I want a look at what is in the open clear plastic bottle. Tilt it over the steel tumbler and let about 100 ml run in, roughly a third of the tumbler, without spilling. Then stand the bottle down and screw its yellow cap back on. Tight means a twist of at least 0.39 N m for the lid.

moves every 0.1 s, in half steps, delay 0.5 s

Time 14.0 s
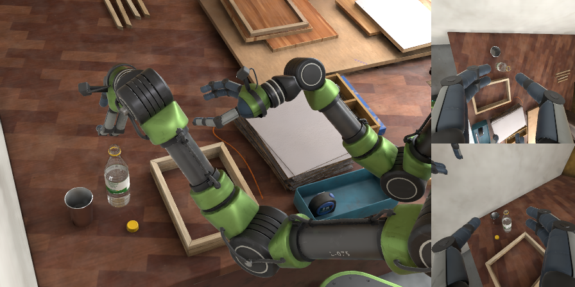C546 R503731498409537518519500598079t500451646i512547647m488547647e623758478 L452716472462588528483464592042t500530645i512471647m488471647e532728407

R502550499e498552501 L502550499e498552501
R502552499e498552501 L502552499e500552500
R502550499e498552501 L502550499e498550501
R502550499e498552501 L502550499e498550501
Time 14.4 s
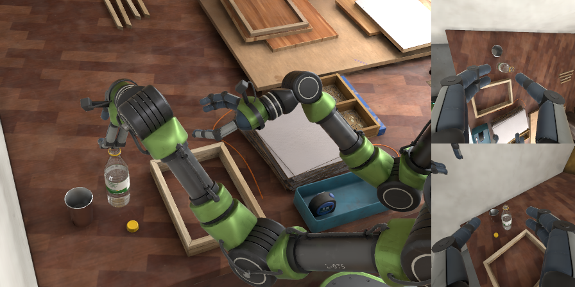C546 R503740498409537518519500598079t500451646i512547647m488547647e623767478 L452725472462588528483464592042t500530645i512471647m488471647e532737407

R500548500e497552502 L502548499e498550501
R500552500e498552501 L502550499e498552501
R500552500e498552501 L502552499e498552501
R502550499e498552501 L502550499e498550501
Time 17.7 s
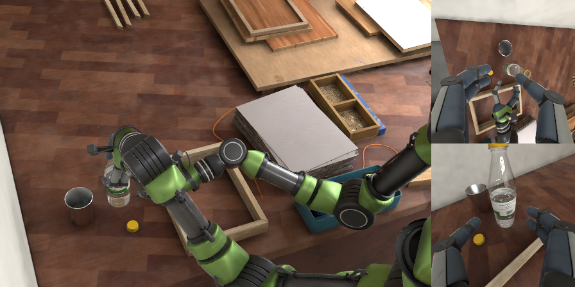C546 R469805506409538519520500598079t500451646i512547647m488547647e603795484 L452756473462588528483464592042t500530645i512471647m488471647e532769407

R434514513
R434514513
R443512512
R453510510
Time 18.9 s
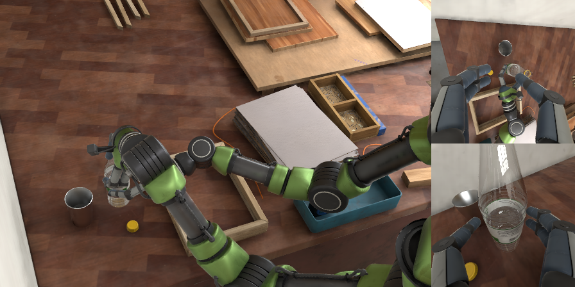C546 R449810510409537518519500598079t500451646i512547647m488547647e586786489 L452756472462588528483464592042t500530645i512471647m488471647e532769407

Rt500505500
Rt500505500i500496500m500496500
Rt500505500i500495500m500495500
Rt500505500
Rt500505500i500495500m500495500
Rt500505500i500495500m500500499
Rt500505500i500495500m500501500
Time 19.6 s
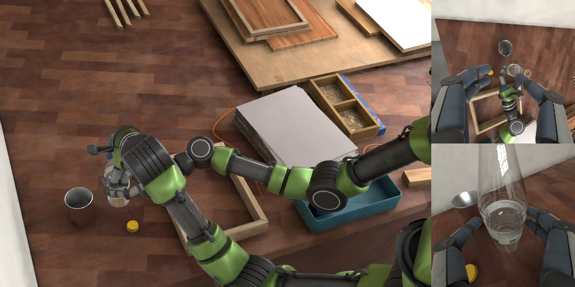C546 R449810510409537518519500598073t500454646i512545647m488545647e585785489 L452756472462588528483464592042t500530645i512471647m488471647e532769407

Rt500505500i500500499
Rt500510498i500491499m500491499
Rt500521494i500481496m500481497
Rt500529490i500473494m500474495
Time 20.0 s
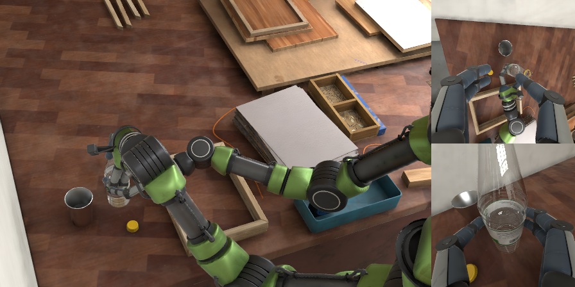C546 R449810510409537518519500598064t500460646i512540647m488541647e585785489 L452756472462588528483464592042t500530645i512471647m488471647e532769407

R502496499
R500486500504500499500t500529491i500472494m500474495
R500474500511500498500
R497466502519500497500
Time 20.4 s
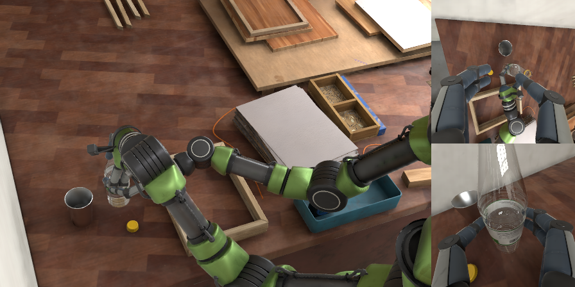C546 R449810510409537518519500598058t500465645i512539647m488540647e585785489 L452756472462588528483464592042t500530645i512471647m488471647e532769407

R493466504526502495500
R489472509533502492500
R486478512539502490500
R485488513542500491500
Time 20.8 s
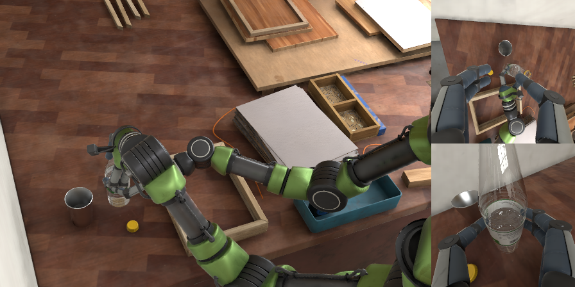C546 R449810510409537518519500598054t500467644i512537646m488539646e585785489 L452756472462588528483464592042t500530645i512471647m488471647e532769407

R485494513544500490500
R483500514545502492500
R483502514545502492500
R483502514544502490500
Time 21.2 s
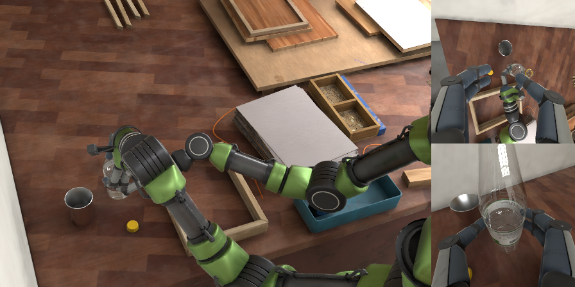C546 R448805511410537523519486597054t500467644i512537646m488538646e584784489 L452756472462588528483464592042t500530645i512471647m488471647e532769407

R482502517544502490500
R483504514544502490500
R483506514544500490500
R484504516544502490500
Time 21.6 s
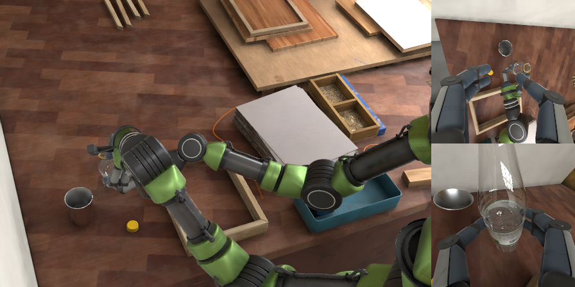C546 R445804513412535533518461590054t500467644i512537646m488538646e580782488 L452756473462588528483464592042t500530645i512471647m488471647e532769407

R484506516544502490500
R481504515544502490500 L502498499
R481504515544502490500
R482504517544502490500
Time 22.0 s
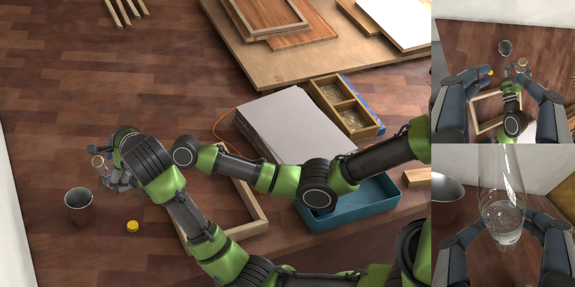C546 R442805516414530542516438577054t500466644i512536646m488538646e577780486 L452756472462588528483464592042t500530645i512471647m488471647e532769407

R486504514542500491500
R486504512539500493500
R488502511534500494500
R491500508527502494500
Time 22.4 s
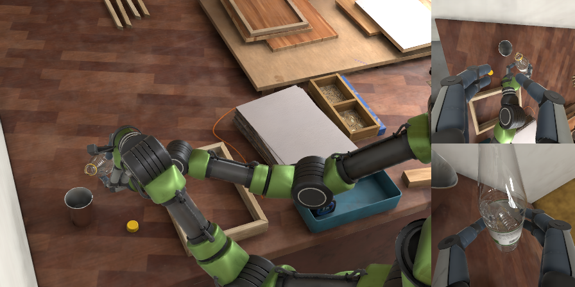C546 R438807519416523550512419558054t500466645i512536646m488538646e572776485 L452756472462588528483464592042t500530645i512471647m488471647e532769407

R494500506518502495500
R497498502511500498500
R498498501506500498500
hold
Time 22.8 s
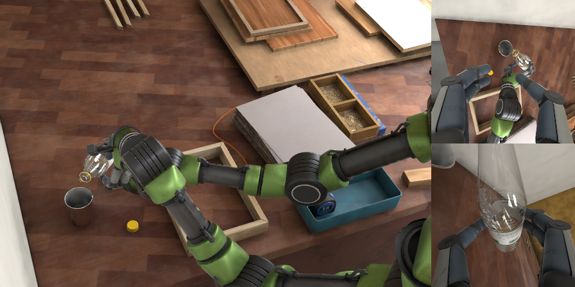C546 R435808522417514555508407536054t500466645i512536646m488538646e568772484 L452756472462588528483464592042t500530645i512471647m488471647e532769407

hold
hold
hold
hold
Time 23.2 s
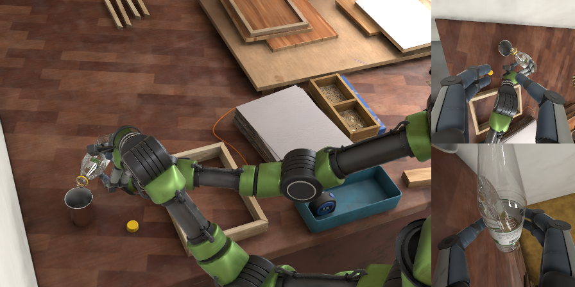C546 R434808524418509557506403524054t500466645i512536646m488538646e564768483 L452756472462588528483464592042t500530645i512471647m488471647e532769407

hold
R504494499
hold
hold
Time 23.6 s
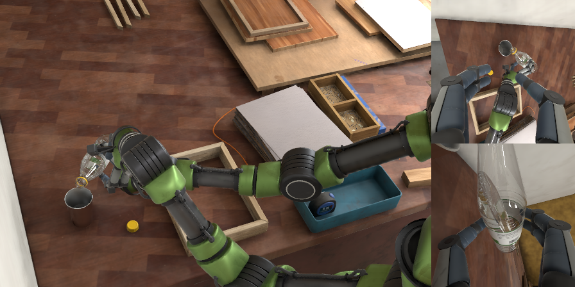C546 R433808524418509557505403523054t500466645i512536646m488538646e564768483 L452756472462588528483464592042t500530645i512471647m488471647e532769407

R503496501
hold
hold
R503494498504502499500
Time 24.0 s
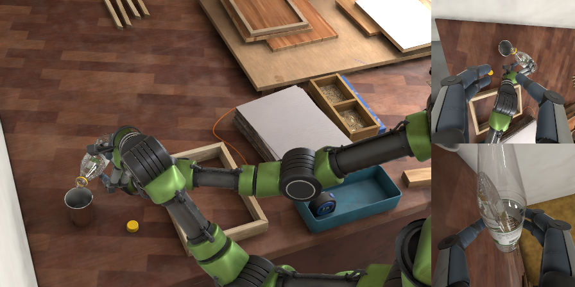C546 R433808524418509557505403523054t500466645i512536646m488538646e564768483 L452756472462588528483464592042t500530645i512471647m488471647e532769407

R502490496511504498500
R504484495517504496500
R504480495521504495500
R503478498523502494500t500530490i500475494m500475494
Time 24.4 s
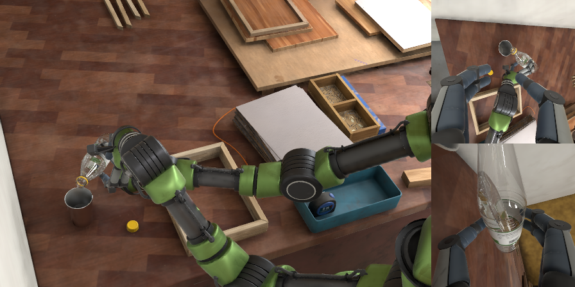C546 R434808524418509557505403523054t500466645i512536646m488538646e564768483 L452756472462588528483464592042t500530645i512471647m488471647e532769407

R503476498523502494500
R502476499521500495500
R502480499518500498500
R502486499
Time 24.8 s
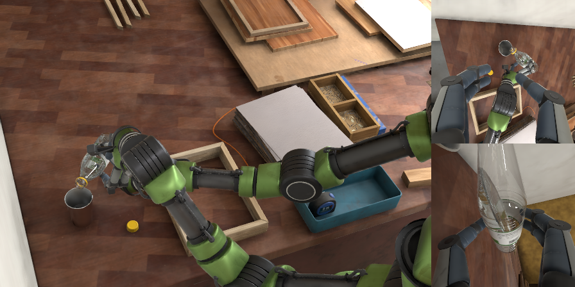C546 R434807523419507559504401517054t500466645i512536646m488538646e564768482 L452756472462588528483464592042t500530645i512471647m488471647e532769407

R502490499
R503492501503500501500
R503494501
R503494501502500499500
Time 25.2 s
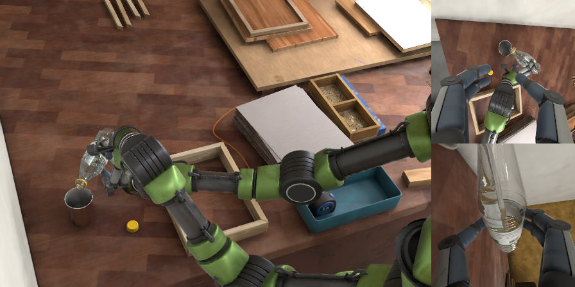C546 R434804523420502560501400505054t500466645i512536646m488538646e563768481 L452756472462588528483464592042t500530645i512471647m488471647e532769407

R502494499502500499500
hold
R502494499503500501500
hold
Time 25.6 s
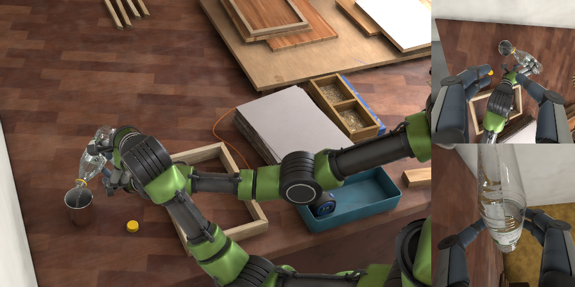C546 R434802523420500560501400500054t500466645i512536646m488538646e563768480 L452756472462588528483464592042t500530645i512471647m488471647e532769407

R503494501503500501500
hold
R502494499502500499500
R502494499502500499500
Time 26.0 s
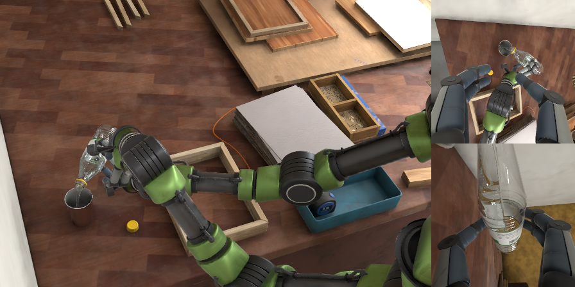C546 R434802523420500560500400499054t500466645i512536646m488538646e563768480 L452756472462588528483464592042t500530645i512471647m488471647e532769407

hold
R502494499503500501500
R502494499503500501500
hold
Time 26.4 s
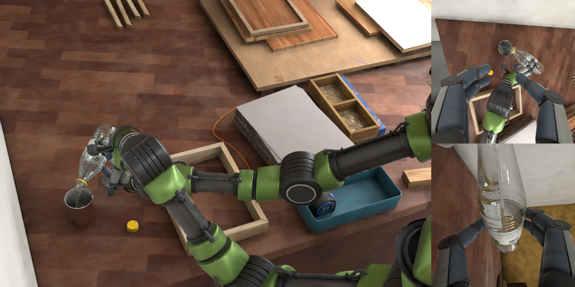C546 R434802523420499560500400498054t500466645i512536646m488538646e563768480 L452756472462588528483464592042t500530645i512471647m488471647e532769407

R503496501502500499500
R503496501502500499500
R503494501
R502494499503500501500
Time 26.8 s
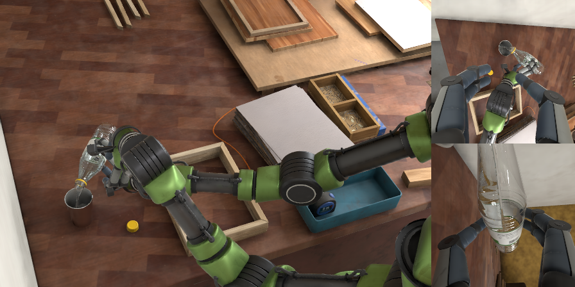C546 R434801523420498560500400497054t500466645i512536646m488538646e563768480 L452756472462588528483464592042t500530645i512471647m488471647e532769407

hold
R502502499497500502500
R503508501489500502500
R504518502477500506500
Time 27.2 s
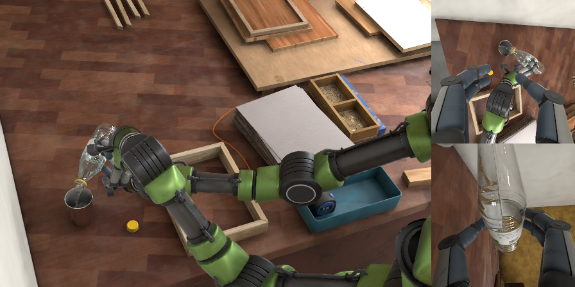C546 R434801523420498559499400496054t500466645i512536646m488538646e563767480 L452756472462588528483464592042t500530645i512471647m488471647e532769407

R504526502468500507500
R503528501462500508500
R502524499459500511500
R504512502457502512500
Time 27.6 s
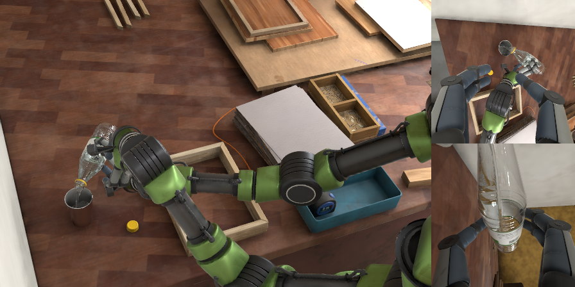C546 R434801523420498559499400495054t500466645i512536646m488538646e563767480 L452756472462588528483464592042t500530645i512471647m488471647e532769407

R504500509457504512500
R506490516458504513500
R508488519458504513500
R511486519457504515500
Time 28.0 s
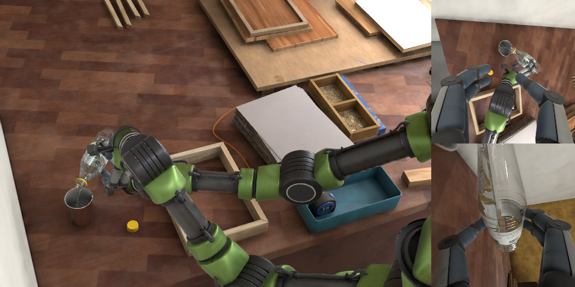C546 R434805523420504560503401511054t500466645i512536646m488538646e564768481 L452756472462588528483464592042t500530645i512471647m488471647e532769407

R509484520458504516500 L503502501499498498500
R509486520458504516500 L504518507497496495500
R512488521460504515500 L508538516492494488500
R512488521458504513500 L515568529487492480500
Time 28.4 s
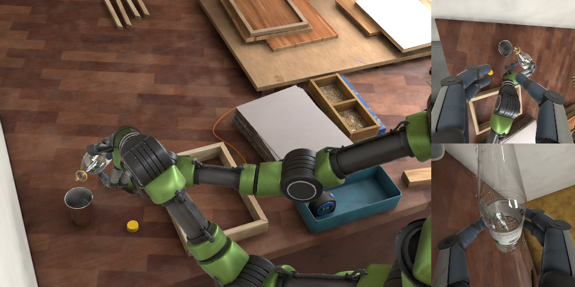C546 R434807524420514559510407536054t500466645i512536646m488538646e565769484 L452756472462588528483464592042t500530645i512471647m488471647e532769407

R512488521458504513500 L520592537483488471500
R512486521458504513500 L521608542480486467500
R513488523460504515500 L522614543479486466500
R513488523460504515500 L521616542480486467500
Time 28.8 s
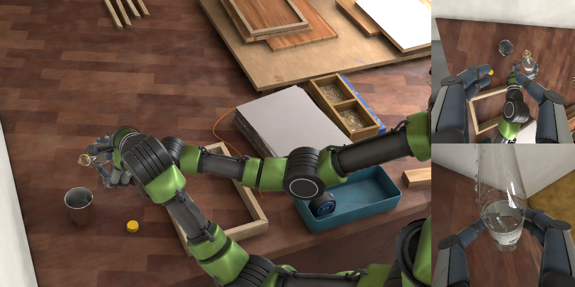C546 R436805528420522556519421558054t500466645i512536646m488538646e568771487 L452757473463589527482465592042t500530645i512471647m488471647e532769407

R513490523457506515500 L521616539482488469500
R514488522457506515500 L517618532483488475500
R516490523457506515500 L515620526487492480500
R516490523460504515500 L509622518491494487500
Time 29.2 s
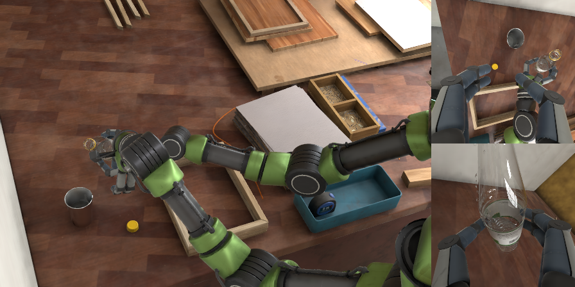C546 R437804531420529552527439575054t500466645i512536646m488538646e570772491 L455771478475595517472476593042t500530645i512471647m488471647e533769411

R516490523460504515500 L508622512494496492500
R512490518465504512500 L506610506
R511492517471504510500 L504590502
R508492512477502508500 L502566499
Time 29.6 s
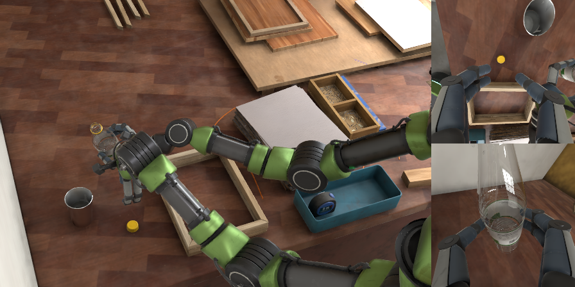C546 R439803535419535546533463587054t500466645i512536646m488538646e572773495 L458791485493600504462494592042t500530645i512471647m488471647e533765416

R506494508483502507500 L502548499
L502526499
R503496501 L502512499
hold
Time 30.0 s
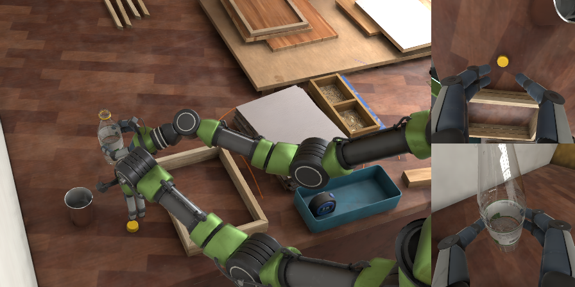C546 R442802539417539540538488592054t500466645i512536646m488538646e574774499 L460812487500600499459501591042t500530645i512471647m488471647e534765418

hold
R502496499
hold
hold
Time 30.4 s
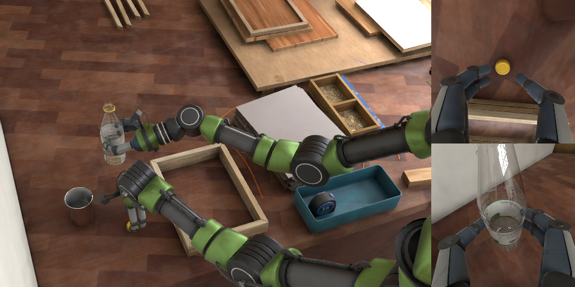C546 R442802541416540536540500592054t500466645i512536646m488538646e575774500 L460822487500600499459501591042t500530645i512471647m488471647e534765417

hold
hold
hold
L501504497502500499500
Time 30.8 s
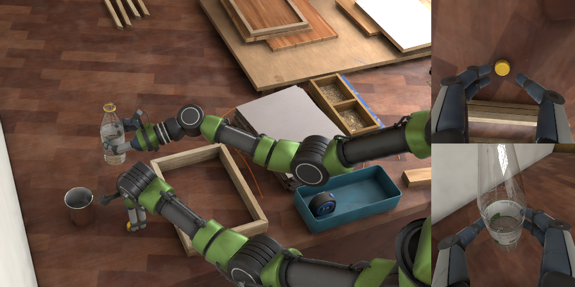C546 R443801541416540536540500592054t500466645i512536646m488538646e575774500 L460823488500600499459500591042t500530645i512471647m488471647e535765417

L501508497
L501512497
L499512498
L500512500
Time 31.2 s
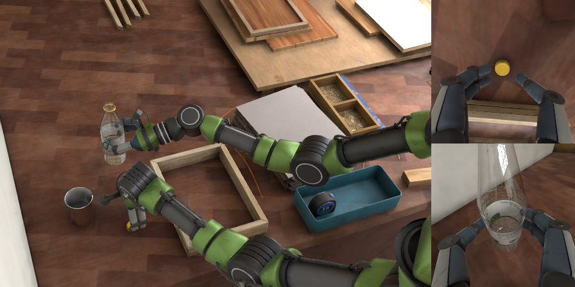C546 R443801541416540536540500592054t500466645i512536646m488538646e575774500 L460823488500600499459500591042t500530645i512471647m488471647e535765417

L500512500
L502512499
L502510499
L502508499
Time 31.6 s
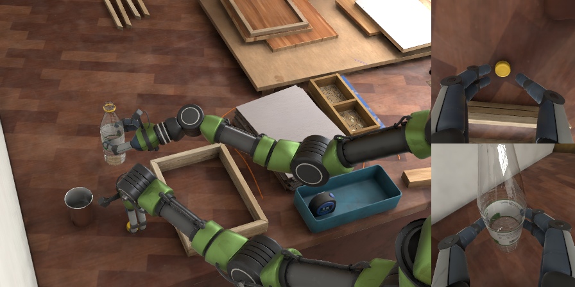C546 R442801541416540536540500592054t500466645i512536646m488538646e575774500 L460824487500600500459500591042t500530645i512471647m488471647e534765417

L502508499
L502506499
L502506499
L502504499
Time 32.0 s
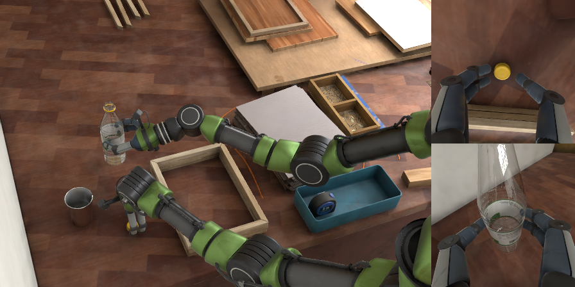C546 R442801541416540536540500592054t500466645i512536646m488538646e575774500 L459827487500600500459500591042t500530645i512471647m488471647e534765417

L501506497
L501506497
hold
L502498499
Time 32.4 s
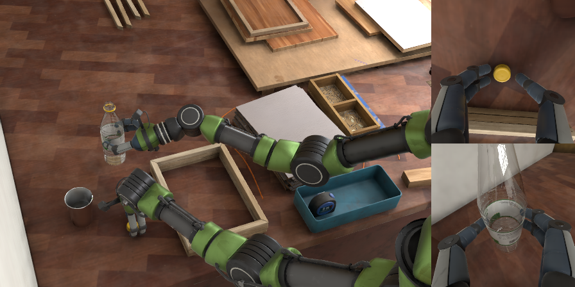C546 R443801541416540536540500592054t500466645i512536646m488538646e575774500 L460829487500600500459500591042t500530645i512471647m488471647e534765417

hold
hold
hold
hold
